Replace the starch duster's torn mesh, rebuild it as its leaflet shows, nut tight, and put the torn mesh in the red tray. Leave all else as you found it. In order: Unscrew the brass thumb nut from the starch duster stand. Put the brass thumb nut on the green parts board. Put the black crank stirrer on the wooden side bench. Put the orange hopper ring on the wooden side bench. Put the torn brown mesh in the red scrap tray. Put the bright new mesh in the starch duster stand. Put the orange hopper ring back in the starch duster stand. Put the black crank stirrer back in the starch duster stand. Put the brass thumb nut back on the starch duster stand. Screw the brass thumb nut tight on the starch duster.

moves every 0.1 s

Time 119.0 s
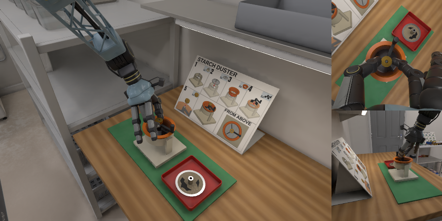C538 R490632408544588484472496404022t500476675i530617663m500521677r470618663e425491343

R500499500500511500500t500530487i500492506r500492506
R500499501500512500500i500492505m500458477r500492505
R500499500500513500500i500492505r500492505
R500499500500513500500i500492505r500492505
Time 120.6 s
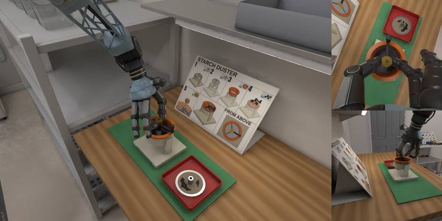C538 R491632409537588471444496417022t500476675i530596676m500521678r470600675e429496349

R500500500500504500500
R500499500500508500500
R500500500500511500500
R500500500500513500500
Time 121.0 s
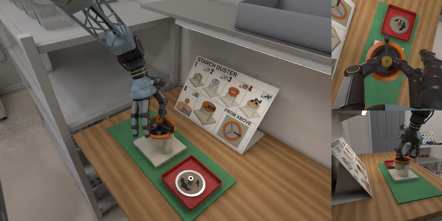C538 R491632409534588468437496423022t500476675i530595677m500521678r470600675e430497350

R500500500500513500500
R500500500500513500500t500526489m500461479
R500499500500510500500t500513496m500479492
Rt500499500m500499500
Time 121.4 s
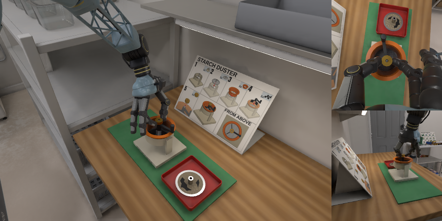C538 R490632409528588463425496433023t500476675i530595677m500522678r470600675e432499353

R501500498m500499500
R501500498t500499500m500500499
Rm500500499
Rt500499499m500501499
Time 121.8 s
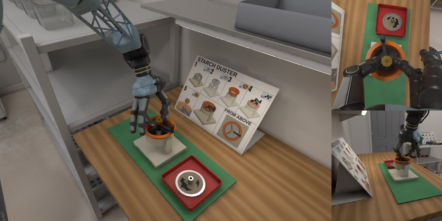C538 R491632409528588462424496435028t500473676i530595677m500524678r470600675e432499353

Rt500495500i500504498m500505500r500503498
Rt500490500i500516491m500510500r500513492
Rt500490500i500522486m500508500r500519487
Rt500495500i500521486m500504500r500518487
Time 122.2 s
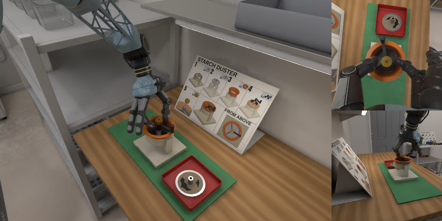C538 R491632409528588462424496435045t500465676i530612667m500533678r470614666e432499353

Rt500499500i500514490r500513490
Ri500509493
R500492500r500504496
R500478500i500503497
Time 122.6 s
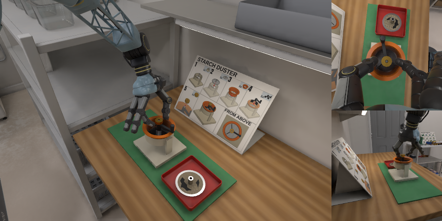C538 R491629409528588462424496435045t500465676i530623658m500533678r470623658e431499352

R494467495
R486462488
R477465481
R470470476r500501500
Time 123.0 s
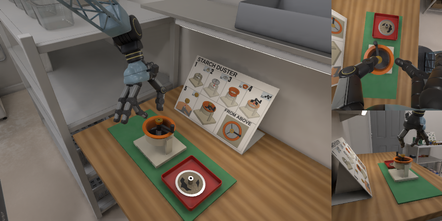C538 R483614403528588463424497435045t500465676i530624657m500533678r470624657e422490345

R466480473
R465489473
R472501478
R482512485
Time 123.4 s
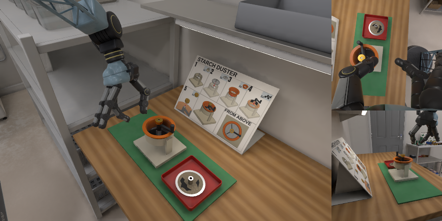C538 R470612393529588463424497435045t500465676i530624657m500533678r470625657e408482336

R492513493
R497507498
hold
hold
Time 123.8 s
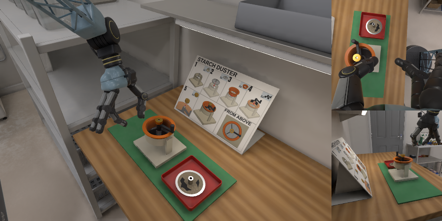C538 R469614392528588462424496435045t500465676i530624657m500533678r470625657e408482337

hold
hold
hold
hold
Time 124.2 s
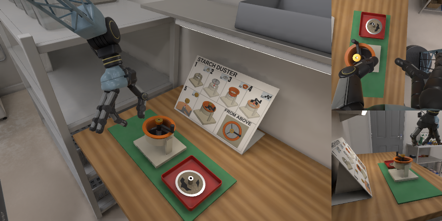C538 R469614392528588462424496435045t500465676i530624657m500533678r470625657e409482337

hold
hold
hold
hold
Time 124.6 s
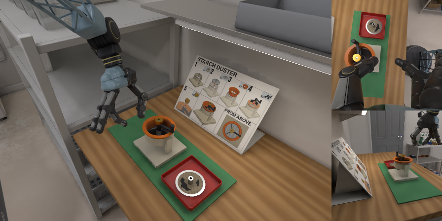C538 R469614392528588462424496435045t500465676i530624657m500533678r470625657e409482337

done
